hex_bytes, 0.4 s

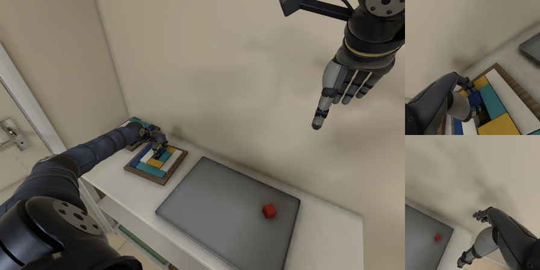R 232 190 311, 0 100 0, 60 0 80, 96, tips 15 -12 123, 21 106 124, 4 106 125, -13 107 122, -28 104 102. L -204 649 671, 0 100 1, -42 1 -91, 31, tips 15 -23 124, 24 -69 125, 6 -69 125, -10 -43 56, -22 -42 50. Base. Camera 1492, 0 63 77, 100 0 0

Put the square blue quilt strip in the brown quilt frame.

8008008008008008000008008008008008008008008008008008008008008008008007E780B800801839A707FA8A481A8097A680D8087AD80C800800800800800800800800800
